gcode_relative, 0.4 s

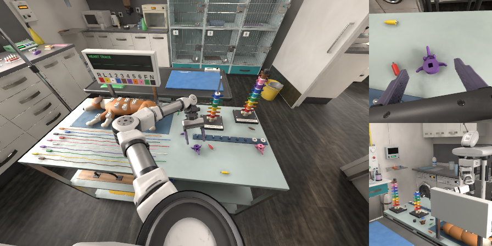R 653 -15 49, -68 -22 -70, -31 95 0, 83. Base. Camera 250 8 611, 69 7 -72, 10 -100 0

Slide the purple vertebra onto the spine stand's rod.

G91 G1 X-5.1 Y-2.4 Z-8.2 A0.0 B0.0 C0.9 S82.6
